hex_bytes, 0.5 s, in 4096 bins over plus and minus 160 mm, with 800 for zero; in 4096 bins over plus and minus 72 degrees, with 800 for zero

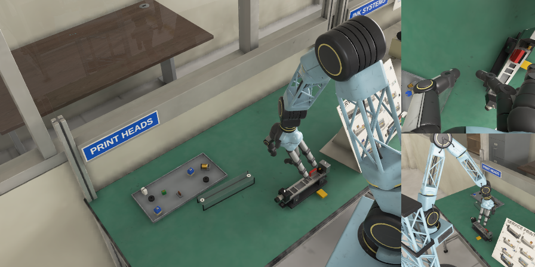R 212 1159 1090, -7 99 15, 79 14 -60, 35, tips 0 -31 176, 30 125 157, 0 28 178, -30 123 159. Base. Camera 1279, -6 68 73, 100 8 0

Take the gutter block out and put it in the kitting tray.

AE0D887E46FE79E95FC568008008008008008008008008008007F4802800800800
